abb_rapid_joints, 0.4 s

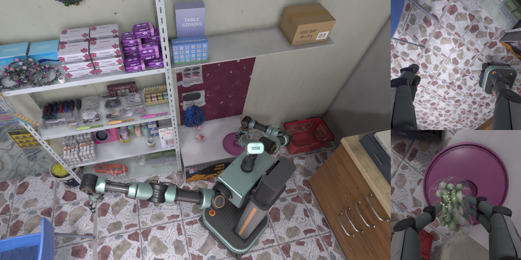R joints -15 56 100 58 -81 -3, 357 -464 467, -2 7 -100, 98 18 -1, 42, tips 0 -33 145, 12 25 147, -12 27 147. L joints -49 139 13 153 -108 47, 479 657 976, 0 0 -100, 0 -100 0, 126, tips 0 75 145, 12 -74 147, -12 -74 147. Torso joints 403. Camera -185 638 2286, 40 -40 -82, -71 -70 0
T_ROB_R: MoveAbsJ [-15.2,55.6,100.2,58.1,-81.0,-2.6], vmax, fine, tool0;
T_ROB_R: g_MoveTo 41.7;
T_ROB_R: Set_thumb [0.0,-32.9,145.2];
T_ROB_R: Set_index [11.5,24.8,146.8];
T_ROB_R: Set_middle [-11.5,27.0,147.4];
T_ROB_L: MoveAbsJ [-48.9,138.7,13.2,152.8,-107.9,47.3], vmax, fine, tool0;
T_ROB_L: g_MoveTo 126.1;
T_ROB_L: Set_thumb [0.0,75.1,145.4];
T_ROB_L: Set_index [11.5,-74.1,146.5];
T_ROB_L: Set_middle [-11.5,-74.1,146.5];
Set_torso [403.2];

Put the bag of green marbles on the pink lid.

T_ROB_R: MoveAbsJ [-12.7,47.1,93.8,50.7,-80.7,-8.2], vmax, fine, tool0;
T_ROB_R: g_MoveTo 26.7;
T_ROB_R: Set_thumb [0.0,-17.8,141.3];
T_ROB_R: Set_index [11.5,12.0,143.5];
T_ROB_R: Set_middle [-11.5,12.4,143.4];
